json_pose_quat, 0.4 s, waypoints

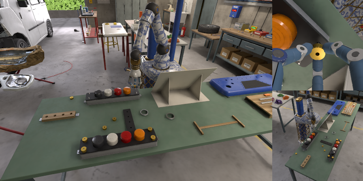R 274 -285 85, 0 -1 -100, -26 97 -1, 19, tips 0 -17 147, 16 9 147, -15 8 146. Base. Camera 1220 -479 700, -81 17 -57, 20 98 1
{"arm": {"position": [0.274, -0.285, 0.085], "rotation": [0.000, 0.131, -0.991, 0.005], "gripper": 0.019, "thumb": [0.000, -0.017, 0.147], "index": [0.016, 0.009, 0.147], "middle": [-0.015, 0.008, 0.146]}, "base": [0.000, 0.000, 0.000]}

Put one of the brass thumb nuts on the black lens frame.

{"arm": {"position": [0.274, -0.285, 0.080], "rotation": [0.000, 0.131, -0.991, 0.006], "gripper": 0.004, "thumb": [0.000, -0.008, 0.143], "index": [0.005, 0.001, 0.142], "middle": [-0.006, 0.000, 0.141]}}
